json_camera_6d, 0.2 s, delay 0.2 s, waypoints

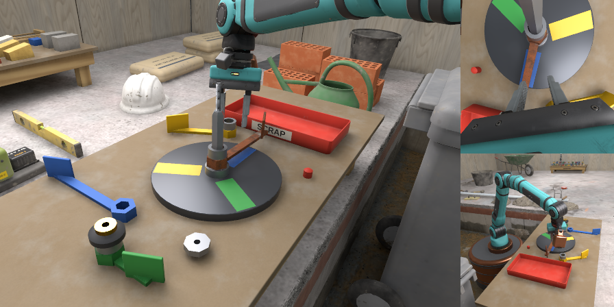R 6 -75 774, -6 96 28, -99 -9 9, 42. Base. Camera 618, 3 -86 -50
{"arm": {"position": [0.006, -0.075, 0.774], "rotation": [-0.114, 0.269, -0.956, -0.991, -0.094, 0.092], "gripper": 0.042}, "base": [0.000, 0.000, 0.000]}

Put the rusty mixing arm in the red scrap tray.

{"arm": {"position": [0.020, -0.021, 0.771], "rotation": [-0.535, 0.163, -0.829, -0.826, -0.306, 0.473], "gripper": 0.042}, "base": [0.000, 0.000, 0.000]}
